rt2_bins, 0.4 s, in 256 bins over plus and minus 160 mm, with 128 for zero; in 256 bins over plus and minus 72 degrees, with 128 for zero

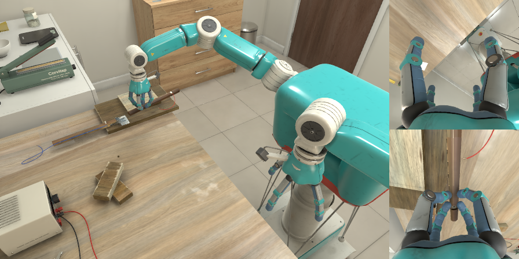R 530 -539 107, 4 1 -100, 55 84 2, 19, tips 0 -15 122, 16 0 123, 0 17 123, -17 0 122. L 418 149 255, 0 1 -100, 0 -100 -1, 126, tips 0 73 123, 73 0 123, 0 -73 123, -73 0 123. Camera 805 364 797, -37 -64 -67, -86 51 -1

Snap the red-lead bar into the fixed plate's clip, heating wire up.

0 137 93 101 128 127 111 247 128 128 128 128 128 128 128 128 128 128 128 128 128 128 128 128 128 128 0 128 128 128 128 128 128 128 128 128 128 128 128
